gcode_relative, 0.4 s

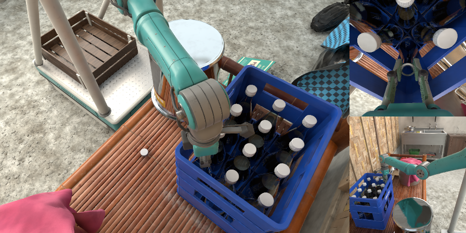R 995 -357 306, 6 6 -100, 71 -71 0, 25. Camera 1089 -578 867, -34 41 -85, 79 62 -2

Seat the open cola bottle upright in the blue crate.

G91 G1 X-0.3 Y-1.5 Z-10.0 A0.9 B-0.5 C-0.1 S19.1
